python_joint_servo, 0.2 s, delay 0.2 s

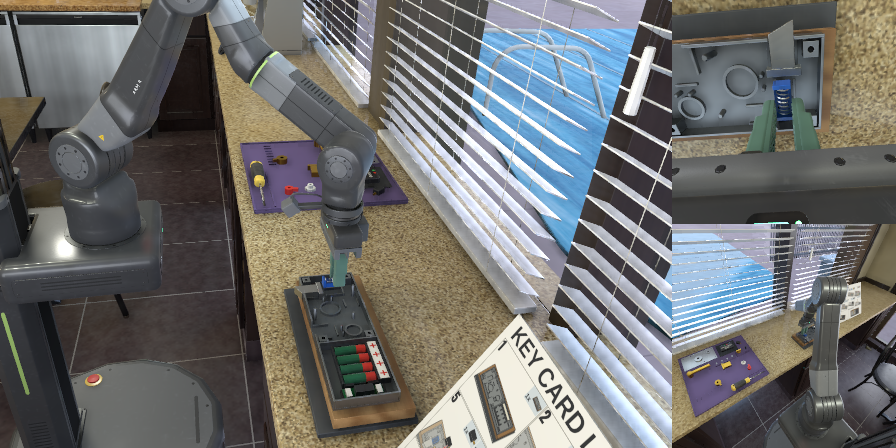R joints 31 44 78 0 58 -31, 489 -338 944, 0 0 -100, 1 100 0, 15. Torso joints 481. Base. Camera 261 -1140 1544, 23 83 -51, 97 -24 5
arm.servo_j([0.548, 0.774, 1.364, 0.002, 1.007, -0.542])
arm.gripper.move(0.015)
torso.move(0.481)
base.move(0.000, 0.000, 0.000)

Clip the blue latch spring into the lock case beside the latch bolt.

arm.servo_j([0.546, 0.773, 1.368, 0.002, 1.003, -0.540])
arm.gripper.move(0.000)
